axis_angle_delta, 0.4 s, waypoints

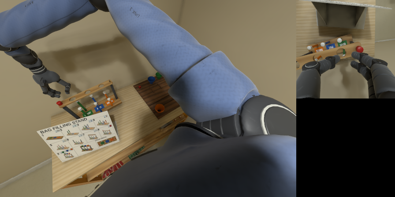R 790 231 357, 1 4 -100, 19 98 4, 31, tips 0 -28 176, 15 26 178, -15 26 178. Base. Head -31 53. Camera 122 -38 867, 51 -32 -80, -52 -85 0

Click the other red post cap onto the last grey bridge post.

position: 1.6 -14.6 2.5; rotation: -0.01 0.05 -1.00 18.2; thumb: 0.0 0.1 0.0; index: 0.0 0.0 0.0; middle: 0.0 0.0 0.0
base: 0.0 0.0 0.0
